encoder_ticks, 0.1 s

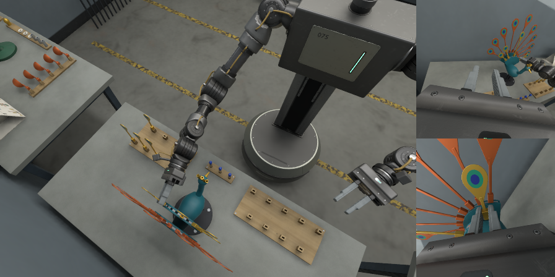R joints 40 20 -20 68 -6 -18 -94, 834 -310 198, 99 11 -12, -4 -55 -83, 13. L joints 97 58 -112 130 5 -43 -89, 596 192 346, 86 -46 -20, -47 -88 0, 30. Torso joints 692. Base. Camera 877 -59 1031, -36 -24 -90, -49 87 -4
2502,2276,1816,2823,1984,1839,983,13,3150,2705,779,3529,2106,1555,1037,30,692,0,0,2048

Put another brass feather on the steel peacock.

2502,2278,1817,2824,1977,1842,986,28,3150,2705,779,3529,2106,1555,1037,30,692,0,0,2048
